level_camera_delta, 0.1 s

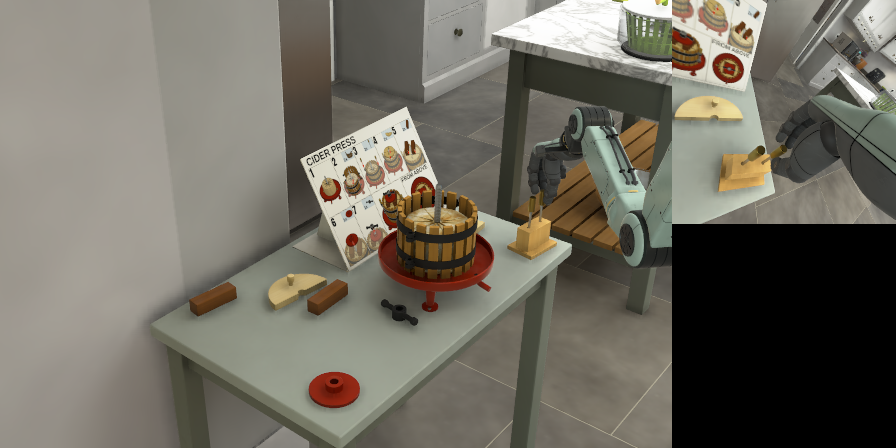R 457 936 1777, -1 100 6, -19 -6 98, 27, tips 20 33 148, 31 80 150, 8 80 150, -13 48 79. Base. Camera 1072, -1 49 87, 100 2 0

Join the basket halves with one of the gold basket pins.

R500502501500500500499t500501500i500500500m500499500r500500500 B500500500
